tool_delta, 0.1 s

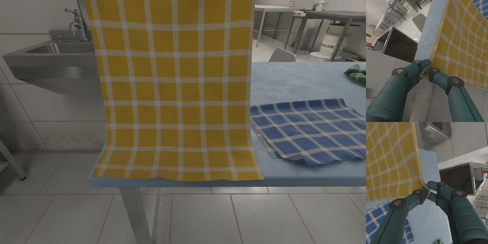R 113 -72 387, -32 64 70, 13 -70 70, 0, tips 0 -3 146, 12 8 148, -12 5 147. L -157 -70 391, 51 54 67, 21 67 -71, 0, tips 0 0 144, 12 -1 147, -12 -4 147. Base. Head 0 34. Camera 1064, 0 56 83, 100 0 0

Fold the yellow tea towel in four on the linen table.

R491500522500500500501t500526483i500478489m500480489 L488499519500500500500t500478486i500520488m500520489 B500500500
